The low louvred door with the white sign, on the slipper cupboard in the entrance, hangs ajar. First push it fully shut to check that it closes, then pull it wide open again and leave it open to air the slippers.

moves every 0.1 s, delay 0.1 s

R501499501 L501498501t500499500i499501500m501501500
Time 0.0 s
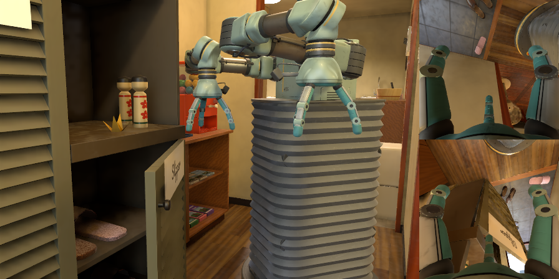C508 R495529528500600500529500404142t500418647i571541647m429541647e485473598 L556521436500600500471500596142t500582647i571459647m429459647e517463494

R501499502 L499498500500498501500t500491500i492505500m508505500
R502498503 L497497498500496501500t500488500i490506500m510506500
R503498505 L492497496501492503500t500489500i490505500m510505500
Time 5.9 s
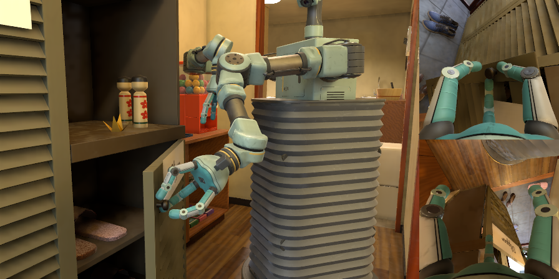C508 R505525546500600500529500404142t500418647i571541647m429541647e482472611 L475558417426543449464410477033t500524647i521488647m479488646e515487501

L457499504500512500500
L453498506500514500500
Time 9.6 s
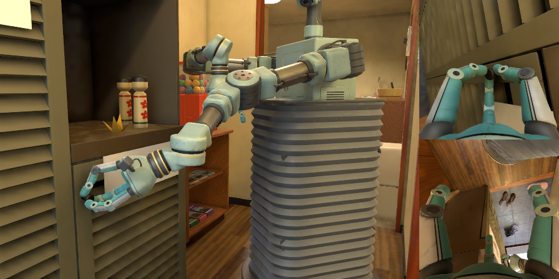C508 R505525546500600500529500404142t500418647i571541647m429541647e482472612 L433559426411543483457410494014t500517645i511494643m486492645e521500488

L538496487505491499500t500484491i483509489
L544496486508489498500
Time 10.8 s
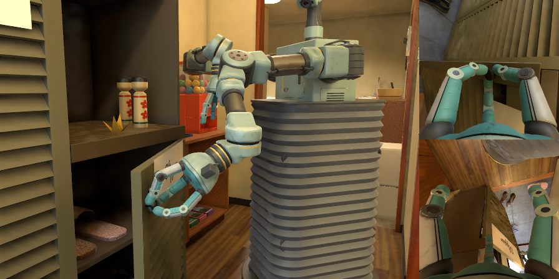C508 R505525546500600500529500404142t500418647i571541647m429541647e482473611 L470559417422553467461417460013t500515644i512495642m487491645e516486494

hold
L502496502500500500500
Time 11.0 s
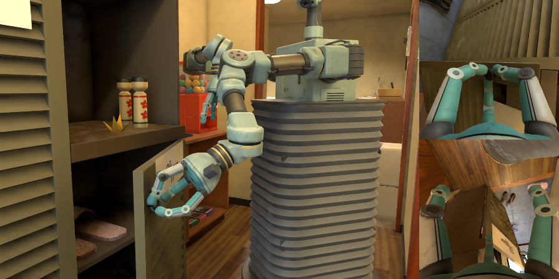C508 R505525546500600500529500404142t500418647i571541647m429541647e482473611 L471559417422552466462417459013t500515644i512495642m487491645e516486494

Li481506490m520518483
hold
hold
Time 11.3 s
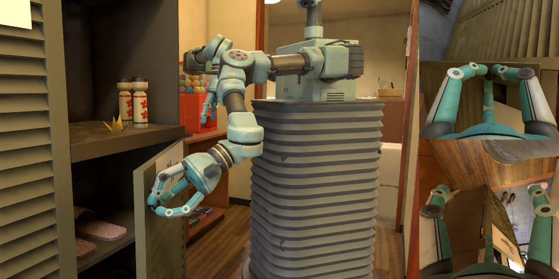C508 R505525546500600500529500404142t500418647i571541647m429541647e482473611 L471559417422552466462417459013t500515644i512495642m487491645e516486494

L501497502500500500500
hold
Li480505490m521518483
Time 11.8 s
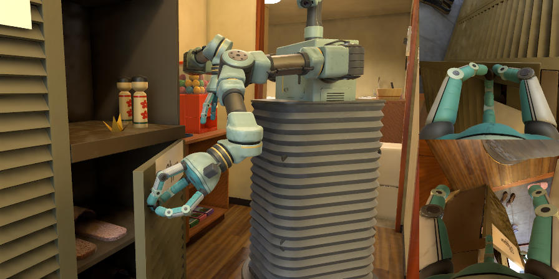C508 R505525546500600500529500404142t500418647i571541647m429541647e482473611 L471559417422553466462417460014t500516644i512495643m486492645e516486494

Lt500498499i498501499m502502499
L503495503t500501500i501500500m499499500
L508488505t500502500i502499500m498499500
L512478508501501500500t500503500i502499500m498498500
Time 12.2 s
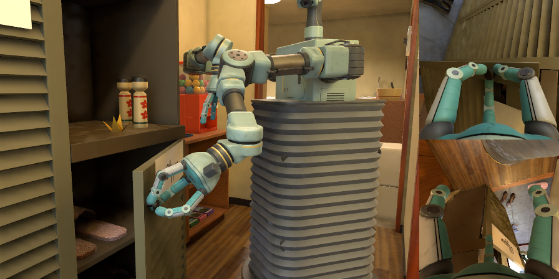C508 R505525546500600500529500404142t500418647i571541647m429541647e482473611 L471558417422553466462417460017t500517645i514494643m485491646e516485494

L515467511500504497500t500506500i504498500m495497499
L514460512500508493500t500515501i514491502m486492500
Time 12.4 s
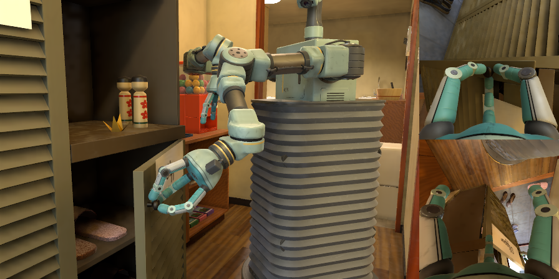C508 R505525546500600500529500404142t500418647i571541647m429541647e482473611 L472556418422553466462417459019t500518645i514493643m484490646e516483495

L510459512499513489500t500523502i521487503m480489501
L505461510499516486500t500519501i519488502m483490501
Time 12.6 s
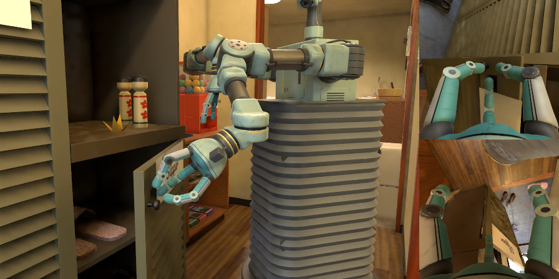C508 R505525546500600500529500404142t500418647i571541647m429541647e482473611 L474550420422555468458418461031t500525645i519490644m479487645e515477496

L501466509498518484500t500512500i512492501m489494500
L497470508498518483500t500505500m495497500
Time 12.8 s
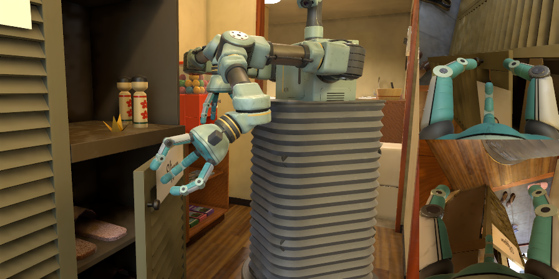C508 R505525546500600500529500404142t500418647i571541647m429541647e482473611 L475544421424560475449421465062t500540646i533482646m466480647e516471496

L495474509498518483500
L494477509498518483500
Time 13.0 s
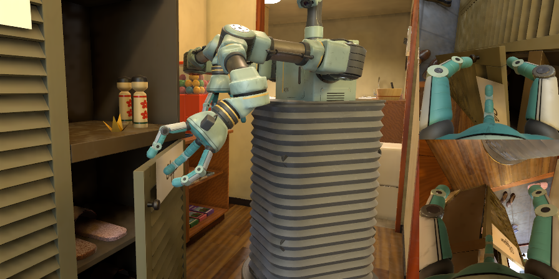C508 R505525546500600500529500404142t500418647i571541647m429541647e482473611 L475539423428567482439426472072t500544646i537479646m462478646e516467496

L492479510498519483500i501499500
L491481512498519483500
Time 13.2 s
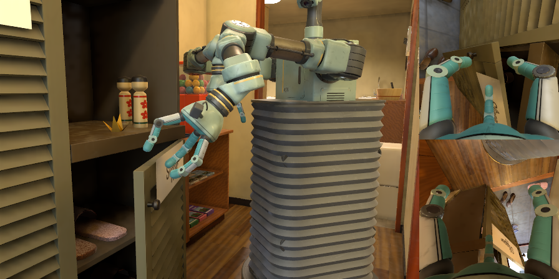C508 R505525546500600500529500404142t500418647i571541647m429541647e482473611 L474536424433573488430432479073t500545646i538478646m462478646e516465496

L490484515498519483500
L489487518498518483500
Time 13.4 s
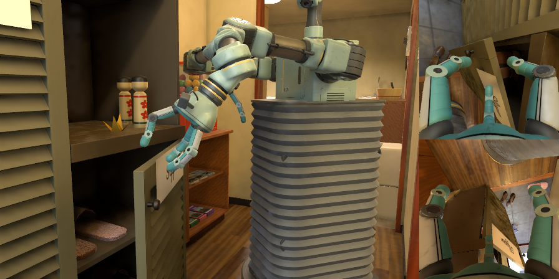C508 R505525546500600500529500404142t500418647i571541647m429541647e482473611 L473533426439579494422439488073t500545646i538478646m462478647e517463496

L489491522498517485500
L490497523498514487500
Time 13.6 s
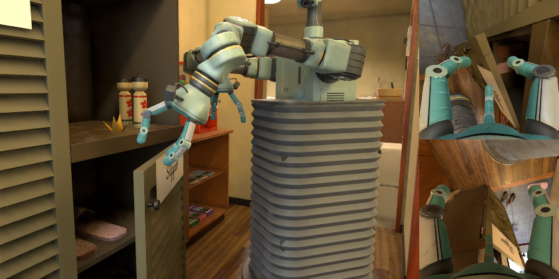C508 R505525546500600500529500404142t500418647i571541647m429541647e482473611 L471531429447585499415447497073t500545646i538478646m462478647e517462496

L493507519499510491500
L497517513
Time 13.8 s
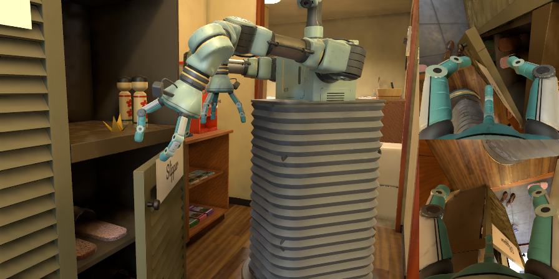C508 R505525546500600500529500404142t500418647i571541647m429541647e482473611 L469531432454589503412454505073t500545646i538478646m462478647e517463497

L500524507
L500527503
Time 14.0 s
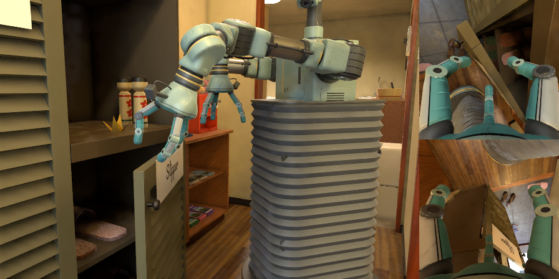C508 R505525546500600500529500404142t500418647i571541647m429541647e482473611 L468533435458590504410457509073t500545646i538478646m462478647e516464498

L500528501
L501527501
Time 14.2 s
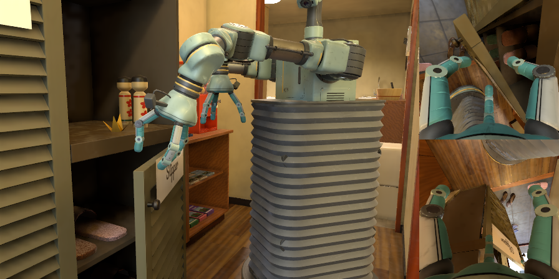C508 R505525546500600500529500404142t500418647i571541647m429541647e482473611 L468538436458591505410458509073t500545646i539478646m462478647e516467498

L501525501
L501520501
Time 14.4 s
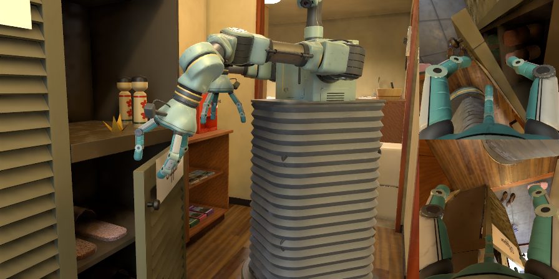C508 R505525546500600500529500404142t500418647i571541647m429541647e482473611 L468542435458591505410458509073t500545646i539478646m462478647e515470497

L501512501
hold
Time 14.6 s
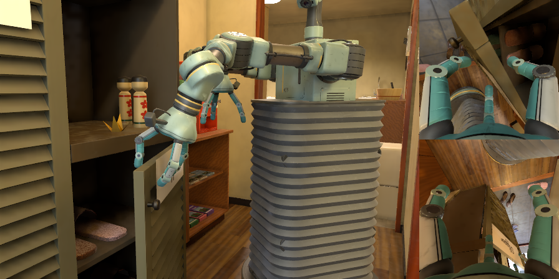C508 R505525546500600500529500404142t500418647i571541647m429541647e482473611 L468546435458591505410458509073t500545646i539478646m462478647e515473497

hold
hold
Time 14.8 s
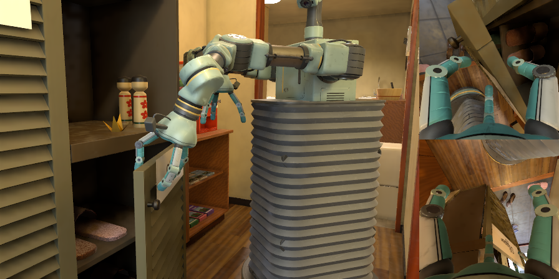C508 R505525546500600500529500404142t500418647i571541647m429541647e482473611 L468548436458591505410458509073t500545646i539478646m462478647e515474497

L507498501500498500500
L514498500500496500500
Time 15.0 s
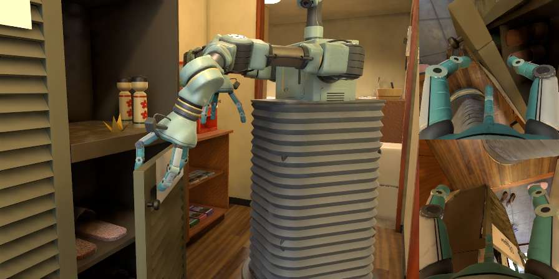C508 R505525546500600500529500404142t500418647i571541647m429541647e482473611 L468548436458591505410458509073t500545646i539478646m462478647e515474497

L520497500500494499500
L525497500500492499500
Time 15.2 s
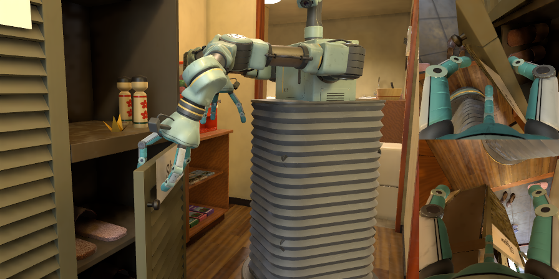C508 R505525546500600500529500404142t500418647i571541647m429541647e482473611 L471548435458591504410458507074t500545646i539478646m462478647e515474498

L531497501501490498500
L539497502501488496500
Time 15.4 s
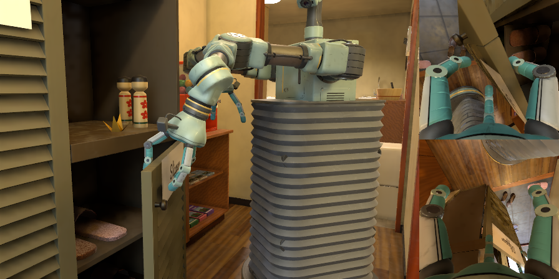C508 R505525546500600500529500404142t500418647i571541647m429541647e482473611 L474548435458591502409458503074t500545646i539478646m462478647e515473499

L548496504503485494500
L554495507505483492500
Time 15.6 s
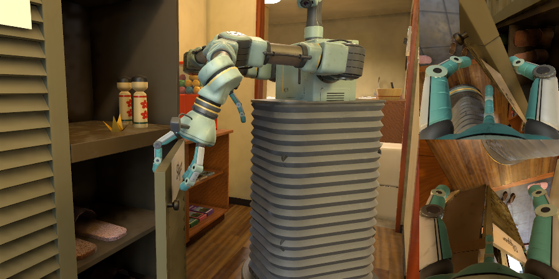C508 R505525546500600500529500404142t500418647i571541647m429541647e482473611 L481548435460592500408460496074t500545646i539478646m462478647e514471501

L558494510507482490500
L560494513509481488500
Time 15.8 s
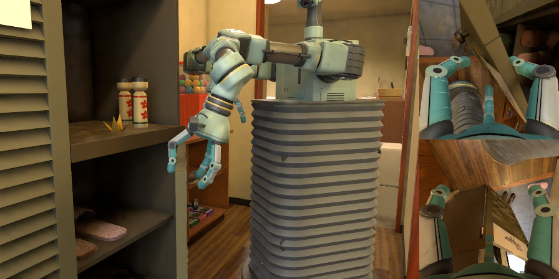C508 R505525546500600500529500404142t500418647i571541647m429541647e482473611 L490547436464593499408464486074t500545646i539478646m462478647e514469503

L559493516510481488500
L557492518511482488500
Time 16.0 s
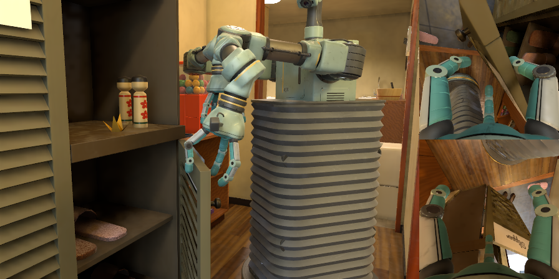C508 R505525546500600500529500404142t500418647i571541647m429541647e482473611 L499546438470595500408471475074t500545646i539478646m462478647e514467504

L554492521512482488500
L552492523513482488500
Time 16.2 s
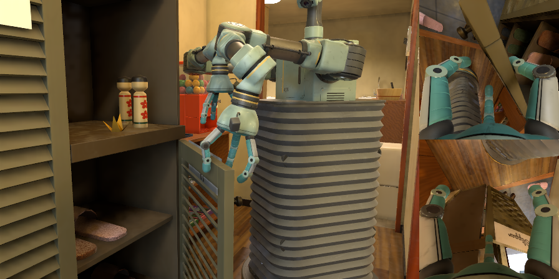C508 R505525546500600500529500404142t500418647i571541647m429541647e482473611 L509545441476597503409479464074t500545646i539478646m462478647e514464505

L550493526514482489500
L549493528514482490500e503490496
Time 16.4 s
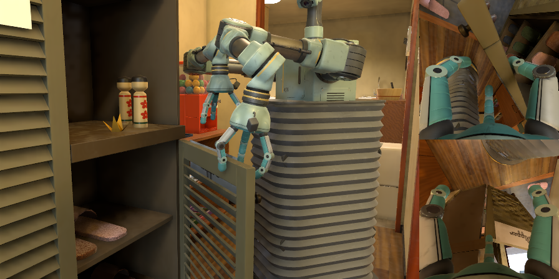C508 R505525546500600500529500404142t500418647i571541647m429541647e482473611 L517544445482598508412487453074t500545646i539478646m462478647e515462505

L547493531514481492500e503491495
L545493533514481493500
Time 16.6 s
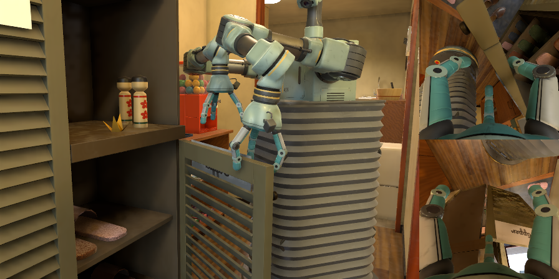C508 R505525546500600500529500404142t500418647i571541647m429541647e482473611 L525544450486598514417496444074t500545646i539478646m462478647e516460504

L542493535513481494500
L540495536512482495500
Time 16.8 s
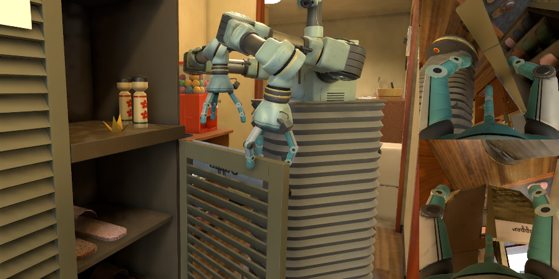C508 R505525546500600500529500404142t500418647i571541647m429541647e482473611 L532543455487597520424503435074t500545646i539478646m462478647e516458504

L536496536510483497500
L532496535508484498500
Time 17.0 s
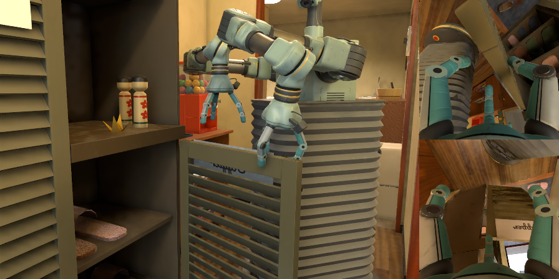C508 R505525546500600500529500404142t500418647i571541647m429541647e482473611 L538542461487596525431510428074t500545646i539478646m462478647e517456503

L528497533506486498500
L524497531505487499500
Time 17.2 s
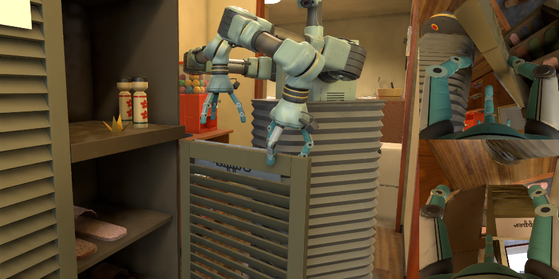C508 R505525546500600500529500404142t500418647i571541647m429541647e482473611 L543542467486595528438514423074t500545646i539478646m462478647e517455502

L520498527503489499500
L516498523502491499500
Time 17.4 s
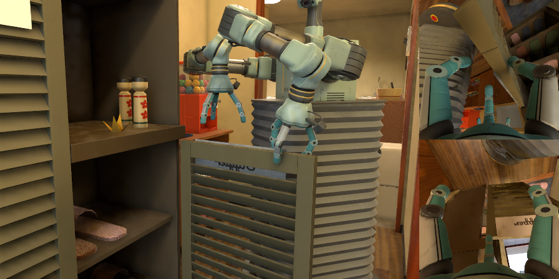C508 R505525546500600500529500404142t500418647i571541647m429541647e482473611 L547541471484594529444516419074t500545646i539478646m462478647e517454502

L512499518501493499500
L509499514501495500500
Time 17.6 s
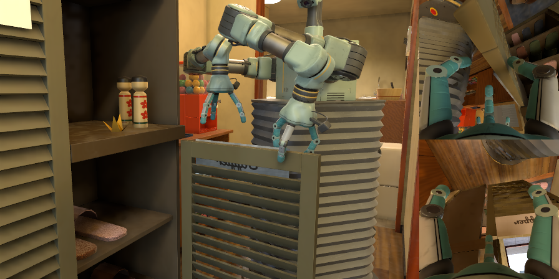C508 R505525546500600500529500404142t500418647i571541647m429541647e482473611 L549541475483594529448517416074t500545646i539478646m462478647e518453503

hold
hold
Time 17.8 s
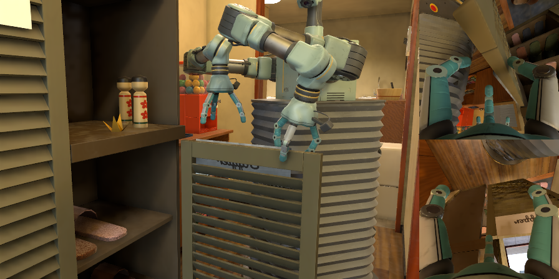C508 R505525546500600500529500404142t500418647i571541647m429541647e482473611 L551541477483594529451517415074t500545646i539478646m462478647e517453503

hold
hold
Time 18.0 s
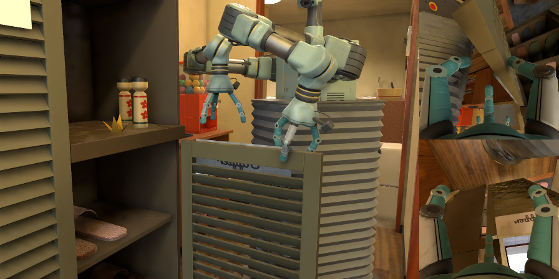C508 R505525546500600500529500404142t500418647i571541647m429541647e482473611 L551541478482594529451517415074t500545646i539478646m462478647e518453503

L500492500
L499485498500501500500t500504500i504498500m496498500
L498474496t500512500i511494500m488494500e503484510
